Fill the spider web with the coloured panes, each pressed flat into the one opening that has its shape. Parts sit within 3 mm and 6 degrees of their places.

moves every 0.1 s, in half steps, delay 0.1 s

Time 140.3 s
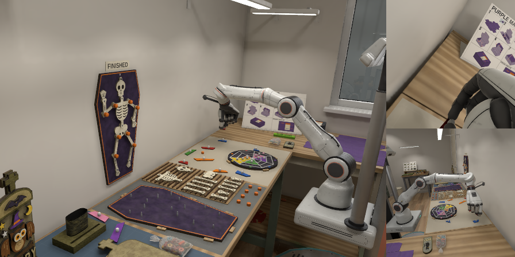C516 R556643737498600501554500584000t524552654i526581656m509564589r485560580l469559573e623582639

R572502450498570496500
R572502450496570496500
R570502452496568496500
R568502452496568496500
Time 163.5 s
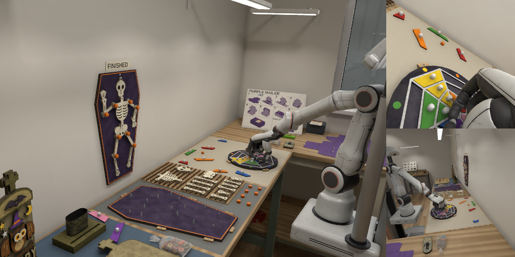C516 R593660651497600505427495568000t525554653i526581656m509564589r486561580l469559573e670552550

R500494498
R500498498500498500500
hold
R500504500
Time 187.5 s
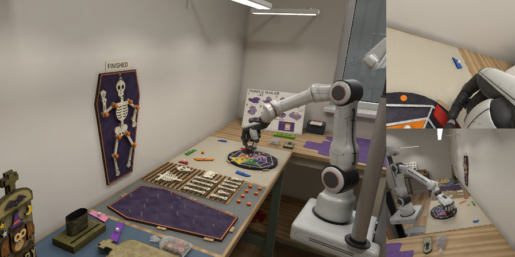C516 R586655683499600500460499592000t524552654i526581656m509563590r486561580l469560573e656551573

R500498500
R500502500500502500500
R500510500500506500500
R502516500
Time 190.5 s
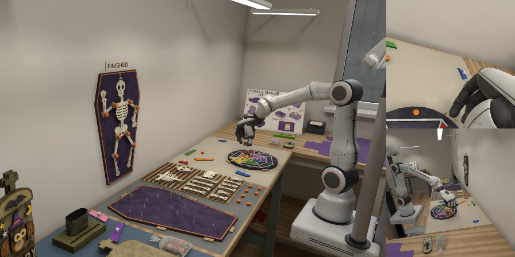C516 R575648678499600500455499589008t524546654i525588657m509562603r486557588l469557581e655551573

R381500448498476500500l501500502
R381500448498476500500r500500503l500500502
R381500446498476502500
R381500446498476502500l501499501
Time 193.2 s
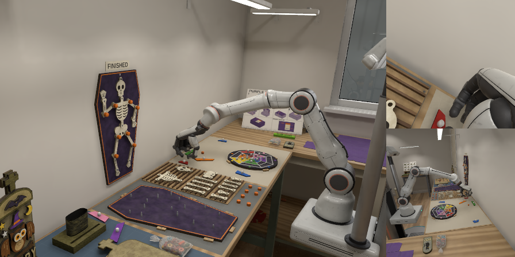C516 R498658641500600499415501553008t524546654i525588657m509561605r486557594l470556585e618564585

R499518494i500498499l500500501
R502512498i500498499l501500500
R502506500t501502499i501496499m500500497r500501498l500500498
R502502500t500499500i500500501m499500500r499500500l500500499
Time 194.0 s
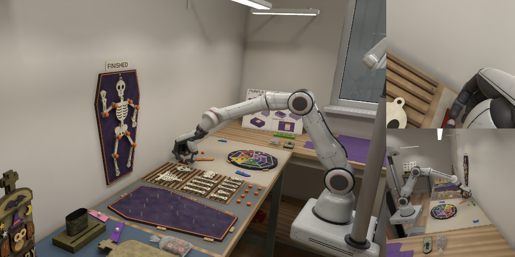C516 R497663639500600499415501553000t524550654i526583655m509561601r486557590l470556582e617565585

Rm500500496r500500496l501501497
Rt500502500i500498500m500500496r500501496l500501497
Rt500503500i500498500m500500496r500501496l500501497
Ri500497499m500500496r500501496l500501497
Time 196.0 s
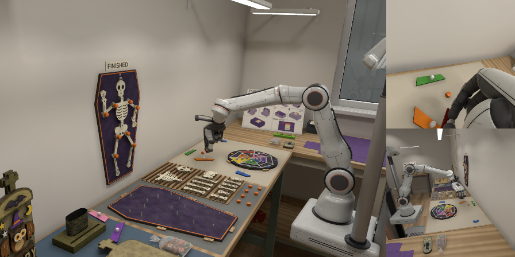C516 R529649652498600499494501600000t525552654i526581656m509564589r486561579l469559572e629557579

R587500532500572496500
R587500532499572494500
R589500532499574494500
R587502532500572496500
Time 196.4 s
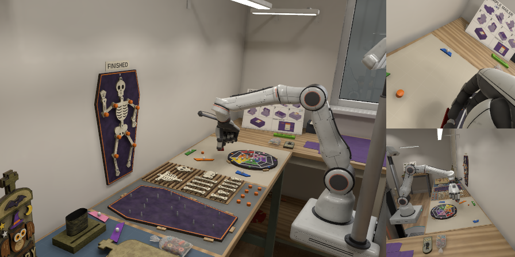C516 R548649660499600500547500589000t525552654i526581656m509564589r486561579l469559572e628558581

R587502532498570496500
R589500532498572496500
R589504532500572496500
R587508530500570496500
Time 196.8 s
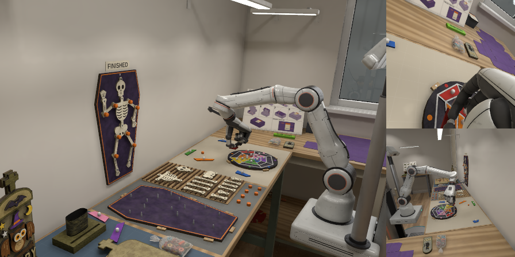C516 R566649667499600500585501553000t525552654i526581656m509564589r486561579l469559572e625561588

R583516531498568496500
R577524527498564498500
R558524521498548498500
R539516513498530498500
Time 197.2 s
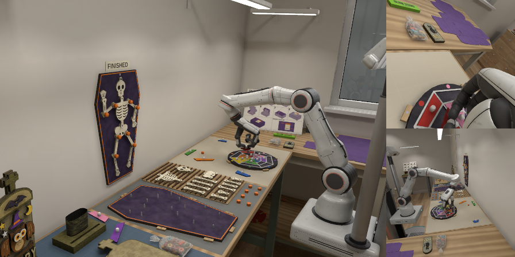C516 R583652673500600500600500507000t525552654i526581656m509564589r486561579l469559572e625565597

R519506506500514498500
R508502501
R502500498500500498500
hold
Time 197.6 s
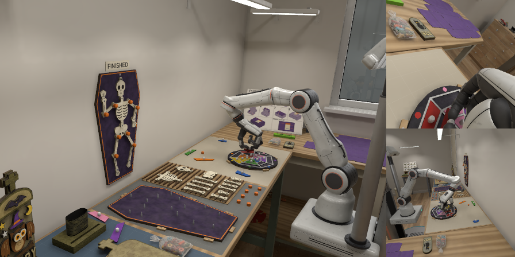C516 R586654675500600500600500498000t525552654i526581656m509564589r486561579l469559572e625566600

hold
R502506500
R500516498
R500520498
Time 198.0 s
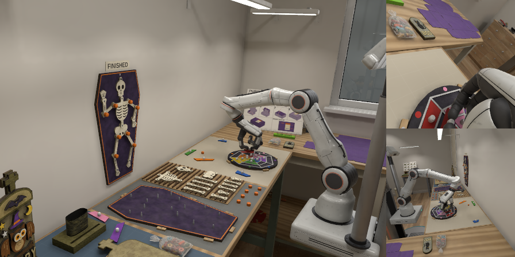C516 R586655675501600500600499498000t525552654i526581656m509564589r486561579l469559572e624566600

R500518498
R502514498
R502512500
R502512500
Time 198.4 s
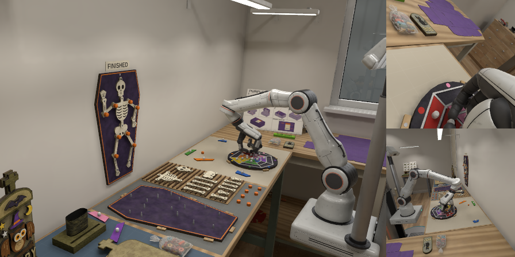C516 R586659674501600500600499498000t525552654i526581656m509564589r486561579l469559572e624567601

R502514500
R502510498
hold
hold
R502502498t500502499i500499500
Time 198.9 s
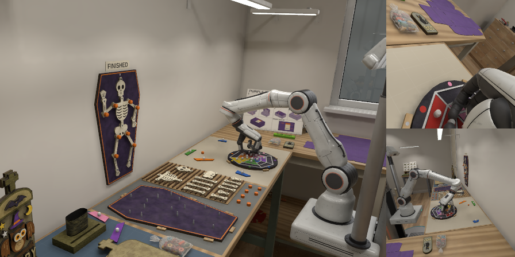C516 R586660675501600500600499498000t525552653i526581655m509564589r486561579l469559572e623567601

R502498498t500501500i500499500
Rt500499500i500501500
Rt500498500i500502500
Rt500497500i500502500
Rt500497500i500503500
Rt500497500
Ri499503500
Rt500499500
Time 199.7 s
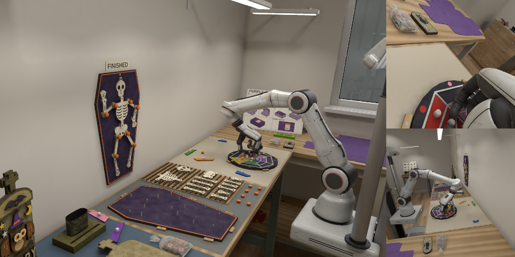C516 R586661674501600500600499498005t525548653i526584655m509564589r486561579l469559572e623567601

hold
R502494500
R502486500
R500472500i500500501m500499505r501499502l499499502
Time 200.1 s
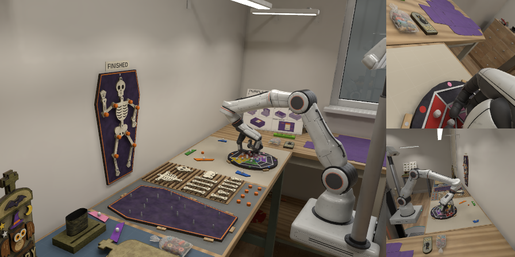C516 R586660675501600500600499498006t525547653i526586655m509564589r486561579l469559572e623567601

R498458500500498500500t500499501i500501501m500498510r501497509l500497508
R484454501500490500500m500497511r500499507l500498505
R464460501500476500500i500501501m500500509r499499504l502497505
R438470503500460500500m499500506r499499503l502498504
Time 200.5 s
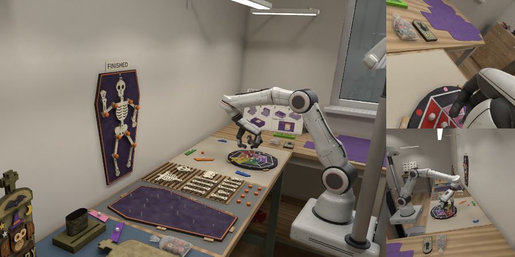C516 R583652675501600500600499503006t525546654i526587656m509561600r487559587l469557578e624566600

R416484503500446500500r499500503
R402496505502440500500m500500502r500500503
R396500507502434502500r500500503l500500502
R398500507502434504500i499500500r500500503l500500502
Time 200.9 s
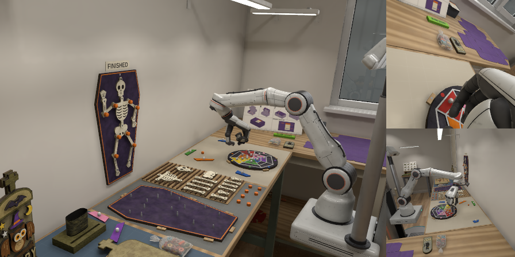C516 R564649676502600500590498543007t525546654i526587657m509561604r486558590l470555582e618568597

R398498505502434504500r500500503
R394498505500432504500m500500501r500499502l500501502
R394498507500434504500
R396500507502434504500
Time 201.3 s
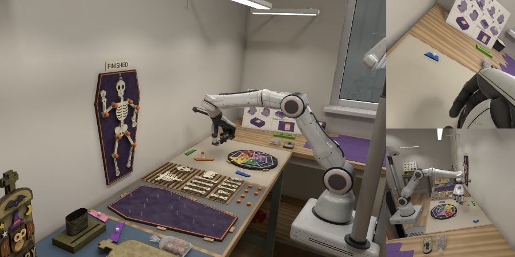C516 R542649677502600499559499581007t525546654i525588657m509561605r486558593l469555584e613570594

R394506507502432504500l501500500
R398512505501434506500
R406524506501440506500
R422524507501450506500
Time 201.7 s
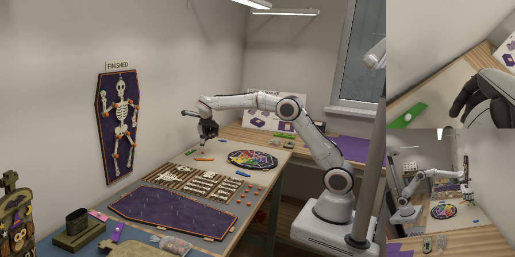C516 R519651678503600499514500599007t525546654i525588657m509561605r486557594l470555585e609574594

R448520505501468506500
R474508502501482506500
R490502501
hold
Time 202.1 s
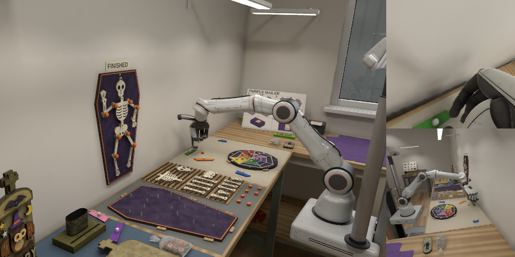C516 R509655678502600499492501600007t525546654i525588657m509561605r486557594l470555585e606577596

hold
R496506500
R490514499502500502500
R482520498502500502500
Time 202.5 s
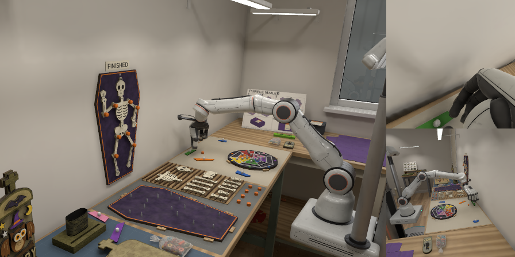C516 R508656678501600499492501600007t525546654i525588657m509561605r486557594l470555585e606577596

R482518498t500502500i500498500
R488520499500500502500t500502499i500498499m500500499r500500499l500500499
R496516498t500502500i501498500m500501500r500500501l501500500
R500512498r499500500l500500499
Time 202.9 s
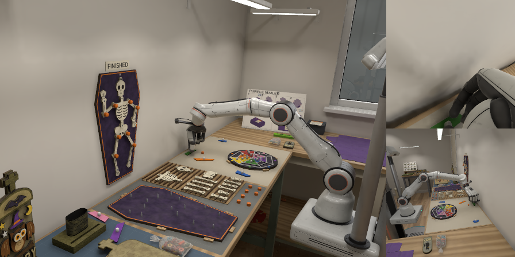C516 R505661678500600500492500600005t525548654i525586656m509561605r486557593l470555584e603580596

R500508500t500502499i500497499m500500497r500500497l500501498
Rt500499500i499500500m499500500r500500501l500500501
Rt500501499i500498499m500500499r500500499l501500500
Rt500502499i500497499m500500496r500501496l501501497
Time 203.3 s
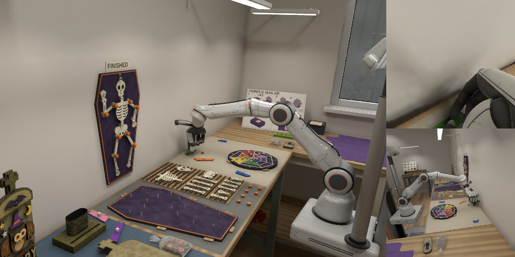C516 R504663678500600500492500600003t525548654i525585656m509562604r486557593l470556584e603580596

Ri500498499r500500496l501500496
Rt500502500i500498500m500500495r500500496l501500496
Rt500502500i500499500m500500496r500500496l500501497
Ri500498500m500500496l500501497
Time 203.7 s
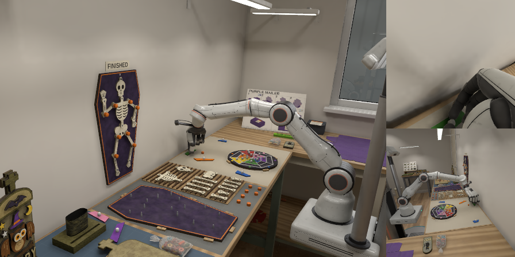C516 R504663678499600500492500600000t525551653i526582655m509562598r486557588l470556580e603580596

Rm500500496r500501496l500501497
Rt500501500i500499500m500501497
Rm500501500r500502499
Rl501500501
Rt500501500m500500502r499501501
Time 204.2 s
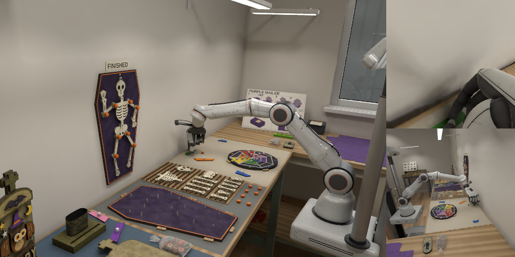C516 R504663678499600500492500600000t525551653i526582656m509563594r486558584l470557576e603580596

R502490500
R504478498i500499500
R504462498t500502500
R508450497500502500500i500498500
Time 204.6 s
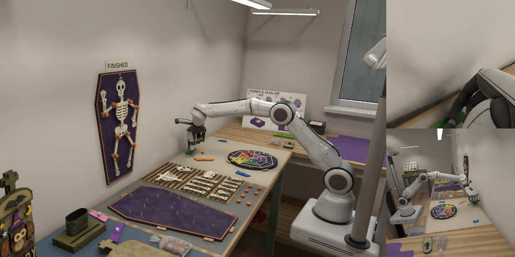C516 R505660678499600500492500600000t525551654i526582656m509563596r486559585l470558577e603580596

R525450488500512500500
R546456474500524500500r500500499l500500499
R573474457500538500500t500502499i500497499m500500499
R594488448500550500500t500503499m500500498r500501498
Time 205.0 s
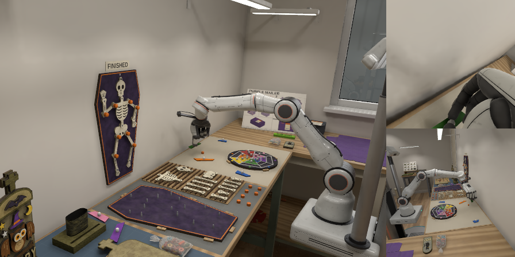C516 R511650674499600501504499600000t524552654i526581656m509563596r486559585l469558577e606575593

R605498441498556498500i501496498m500500497r500501498l501501498
R607500438498558498500t501504498m500501497r500501497l501501497
R609502438498558496500m500501497r500501497l500501497
R611502438498558496500m500501497r500501497
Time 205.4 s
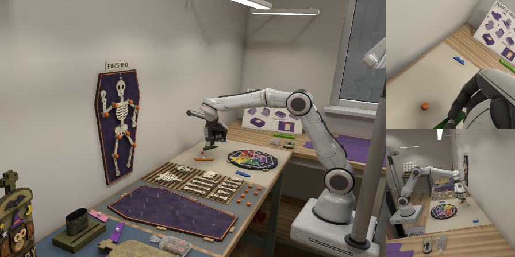C516 R533650662497600502544500590000t524552654i526581656m509563592r486560582l469558574e616566586

R609502438496558496500
R611502438496560496500r499501499
R609504440496560496500
R609508440495558494500
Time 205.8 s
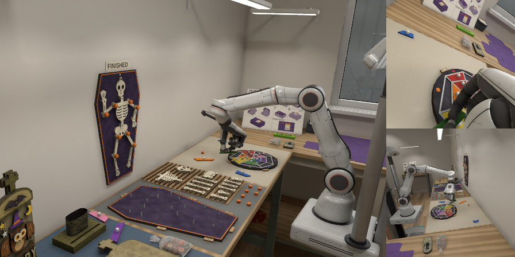C516 R557650649497600502578501563000t525552654i526581656m509564590r486561580l469559573e626559581

R603516443495554494500
R592524448496550496500
R569520462498538496500
R544514476498524496500
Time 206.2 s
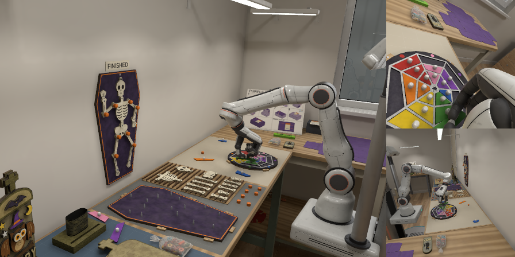C516 R577653638498600502596501529000t525552654i526581656m509564590r485561580l469559573e635555578

R521508488
R510504495
R504500500498502498500
hold
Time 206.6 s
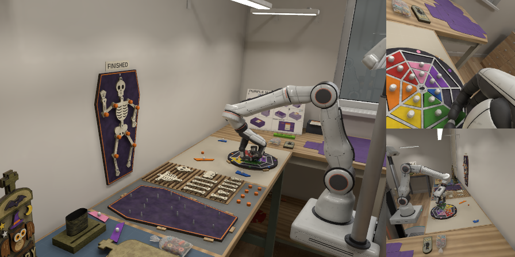C516 R581655636499600502597500523000t525552654i526581656m509564590r485561580l469559573e637554577

hold
R500506498500506498500
R500514498498510498500
R502516500498508500500
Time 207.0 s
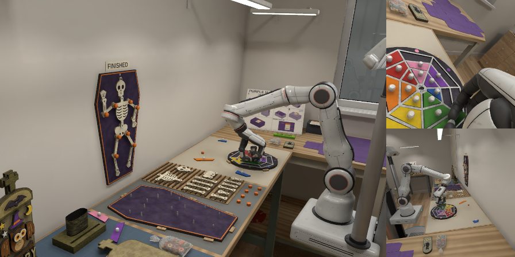C516 R581656636500600501598499519000t525552654i526581656m509564590r485561580l469559573e636555578

R502514500
R502512500
R502512500
R502512500
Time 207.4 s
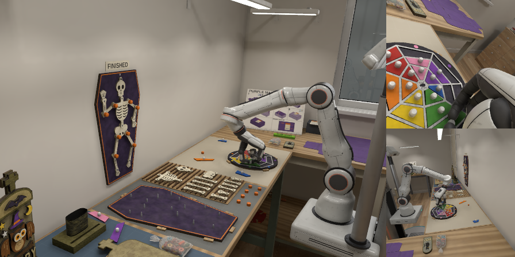C516 R581659636500600500599500517000t525552654i526581656m509564590r485561580l469559573e634556579

R502512498
R502510498
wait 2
R502502500t500502500i500498500
R502500500t500500501i500499500
R502500500t500499500i500501500
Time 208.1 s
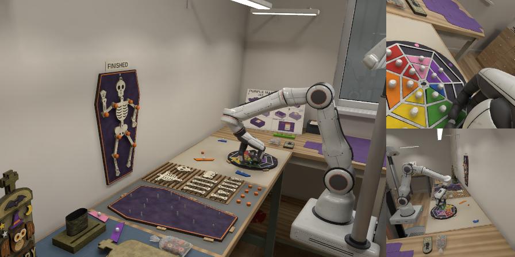C516 R581660636500600500599500517000t525551654i526580655m509564590r485561580l469559573e633556580

Rt500498500i500502500
Rt500498500i500503500
Rt500497500i500503500
Rt500497500i499504500
Rt500497499
R500498500t500497500
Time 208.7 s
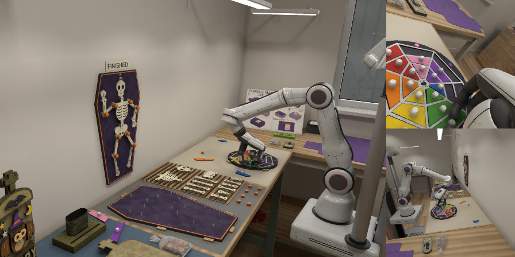C516 R581660636500600500599500517005t525548653i526584655m509564590r485561580l469559573e633556580

R500490500t500499500
R502480500m500500502r500499501l500499501
R500468500t500500501i500501501m500499507r500499502l500499502
R494460501500498500500m500497510r501497509l501497508
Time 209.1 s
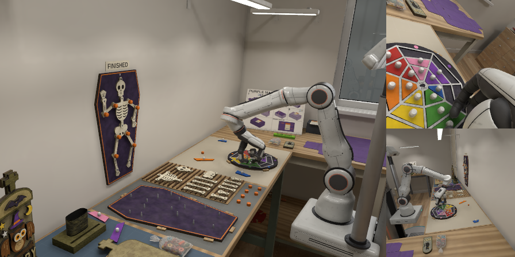C516 R581658636500600500599500517007t525546653i525586655m509564591r485560581l468558574e634556579

R476458506500492500500i500501501m499498511r501500507l500499505
R455468512500484500500m499500508r500499504l501500503
R426484521500476498500m500500503r500500503l501500502
R404494525500470498500i500500501m500501503l501500502
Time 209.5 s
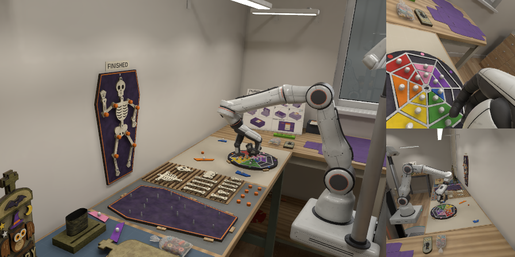C516 R574650638500600500597500525007t524546654i525587656m509561603r486558588l469557579e633556579

R394500527500466500500r500500503l501500502
R394502527500466502500r500500503l500500502
R392504528500466504500l500500502
R392506528502464504500r500499502l500500502
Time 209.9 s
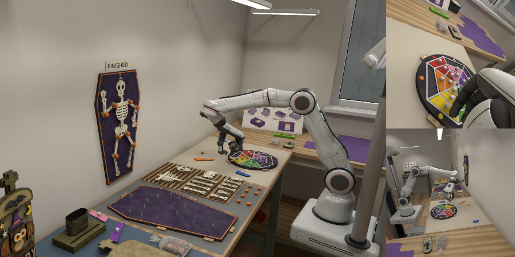C516 R551650643502600499588498548007t524546654i525587657m509562605r486558592l469556582e618564583

R398514527502466504500r500499502l501499502
R410520524502470504500
R431520518500476504500
R459512512500486504500
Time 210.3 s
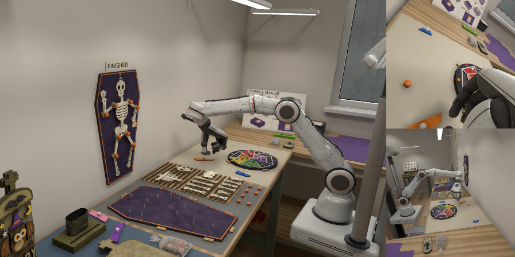C516 R530654648503600500574498567007t524546654i525587657m509562605r486557594l470556584e604574586

R482504506
hold
R502498500502498504500
hold
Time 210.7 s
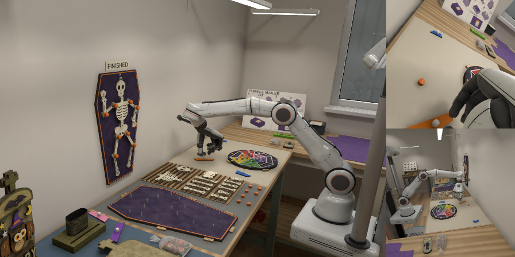C516 R526655649501600500571499570007t524546654i525587657m509562605r486557594l470555585e601577587

hold
R497506506
R491514511
R487520515
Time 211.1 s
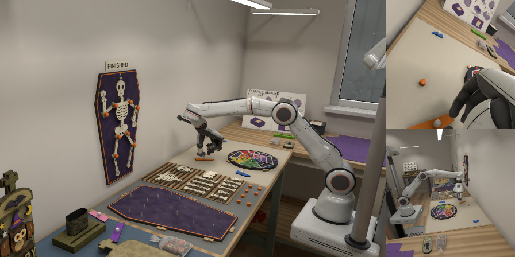C516 R525656650501600500571499570007t524546654i525587657m509562605r486557594l470555585e602577586

R487520515t500502501i500498500
R493520511t500502500i500497499m500500499r500500499l500500499
R498518504m500500501r499500500l501500500
R502512500m500499500r500500499
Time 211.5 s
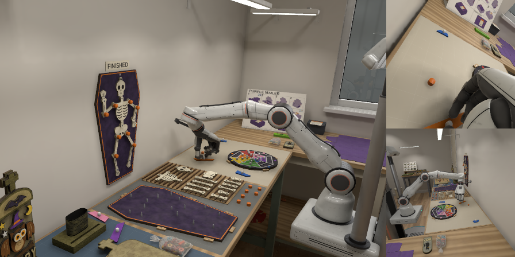C516 R523661652501600500571499570005t525548655i525586657m509562605r486557594l470555584e598581588

R502506500t500503499i500497499m500500497r500501497l500500498
Rt500499500i499500500m500501500r500501500l500500501
Rt500501500i500498500m500500499r500500499l500500499
Rt500503499i500497499m500500496r500500496l501501497
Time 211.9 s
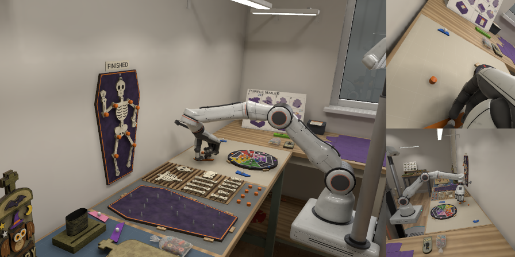C516 R523662652501600500571499570003t524549654i525584656m509562604r486558593l470555584e598581588

Rr500500496
Rm500500495r500500496l501501496
Rt500501500i500499500m500500496r500500496l501501497
Rm500500496l500501497
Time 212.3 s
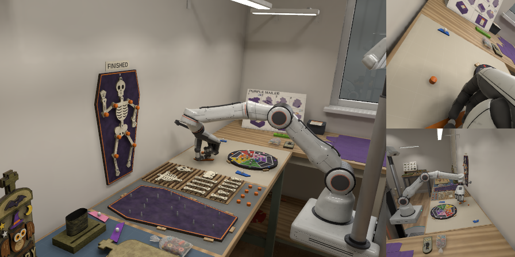C516 R523662652501600500571499570000t524551653i526582655m509562598r486557588l470557579e598581588

Rm500501497r500501497
Rm500501499
Ri500499500m500500501r499501500
hold
R502498500t500501500
R502490500
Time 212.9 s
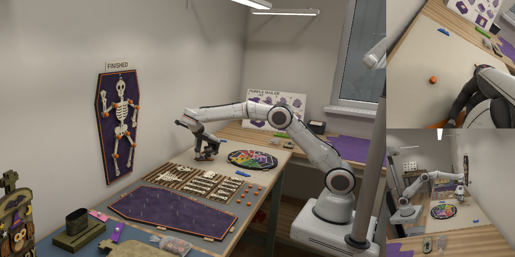C516 R523662652501600500571499570000t524551654i526581656m509562596r486558585l470558577e598581588

R502480500i500498500
R508464503500496502500t500502500
R517456507500490500500m500500499r500501499
R542454516500478500500t500503499i500498499
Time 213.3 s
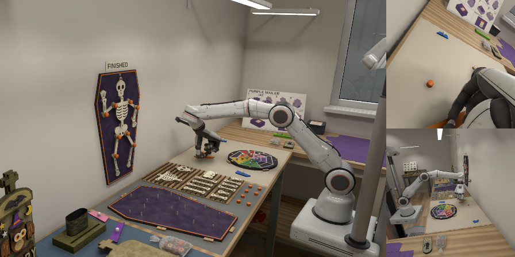C516 R523657652500600500570500572000t524551654i526581656m509562596r486558585l469558577e599580588

R564464524500466500500i501497499m500501499l500500499
R583476531500456500500t501503499m500501498r500501498l500500498
R591490532500450500500t501503499i501496499m500501497r500501497l500501498
R597498534500446502500t501504498i500496498m500501496r500501497l501501497
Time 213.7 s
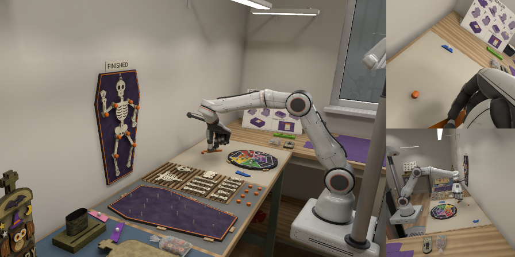C516 R537651658500600500547500588000t524552654i526581656m509563594r486559584l469558576e615566585

R606500539500442502500r500501497
R606504539502444500500t500505498m500501498l500501498
R599512535502448500500m500500498r499501498
R581514527502458502500
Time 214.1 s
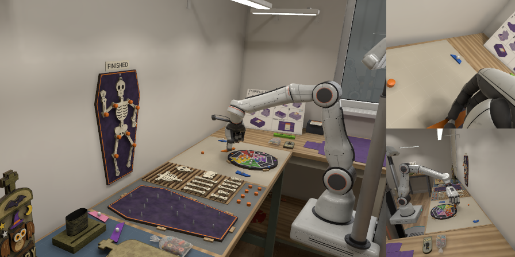C516 R559652667500600499506501600000t524552654i526580656m509564590r486560580l469559573e640554579

R556510519502472502500
R529504510502484500500
R510500503
hold
